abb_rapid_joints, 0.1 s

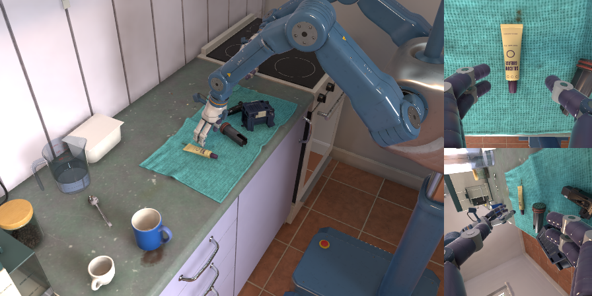R joints 124 2 72 -110 70 -120, 664 -30 1086, 8 89 -46, -13 -45 -89, 70, tips 0 -44 145, 12 42 147, -12 43 147. L joints 139 8 97 -10 -27 90, 618 269 997, 25 0 -97, -5 -100 -2, 67, tips 0 43 146, 12 -42 147, -12 -42 147. Torso joints 765. Camera 36 1136 1835, 40 -65 -65, -85 -53 1
T_ROB_R: MoveAbsJ [123.6,1.6,72.3,-110.1,69.5,-120.1], vmax, fine, tool0;
T_ROB_R: g_MoveTo 69.6;
T_ROB_R: Set_thumb [0.0,-44.1,145.2];
T_ROB_R: Set_index [11.5,42.5,146.6];
T_ROB_R: Set_middle [-11.5,42.7,146.5];
T_ROB_L: MoveAbsJ [139.3,7.9,97.0,-10.1,-26.9,89.7], vmax, fine, tool0;
T_ROB_L: g_MoveTo 67.4;
T_ROB_L: Set_thumb [0.0,42.7,145.8];
T_ROB_L: Set_index [11.5,-41.5,146.7];
T_ROB_L: Set_middle [-11.5,-42.1,146.7];
Set_torso [764.6];

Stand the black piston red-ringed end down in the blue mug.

T_ROB_R: g_MoveTo 70.0;
T_ROB_R: Set_thumb [0.0,-44.4,145.2];
T_ROB_R: Set_index [11.5,42.8,146.6];
T_ROB_R: Set_middle [-11.5,42.2,146.6];
T_ROB_L: MoveAbsJ [139.6,7.9,98.3,-10.2,-25.0,89.3], vmax, fine, tool0;
T_ROB_L: g_MoveTo 68.0;
T_ROB_L: Set_thumb [0.0,43.8,145.8];
T_ROB_L: Set_index [11.5,-41.9,146.7];
T_ROB_L: Set_middle [-11.5,-42.5,146.7];
